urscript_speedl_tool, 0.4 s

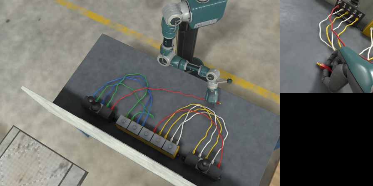R 347 1763 637, 25 97 -5, -26 2 -96, 1, tips 18 35 106, 18 57 107, 7 45 63, -10 42 56, -22 41 51. Base. Camera 1760, -8 92 38, 100 9 0

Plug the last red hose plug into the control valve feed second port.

speedl(in_tool([0.005, 0.000, -0.019, 0.00, 0.00, 0.02]), a=5)
rq_move(255)
set_thumb([0.000, 0.000, 0.000])
set_index([0.000, 0.000, 0.000])
set_middle([0.000, 0.000, 0.000])
set_ring([0.000, 0.000, 0.000])
set_little([0.000, 0.000, 0.000])
set_base([0.000, 0.000, 0.000])
